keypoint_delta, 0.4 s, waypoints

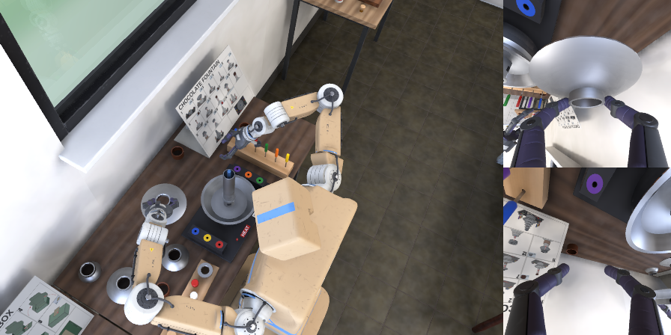R -41 1449 924, -64 77 5, -7 0 -100, 54, tips 0 -36 146, 0 35 146. L -253 1417 670, -5 70 71, -100 -1 -7, 50, tips 0 33 146, 0 -33 146. Base. Camera 1647, 4 87 50, 100 -5 0

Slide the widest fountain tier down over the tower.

R500500500500500496501501505t500499500i500500500 L582390527540501508511501490t500494498i500510498 B500500500
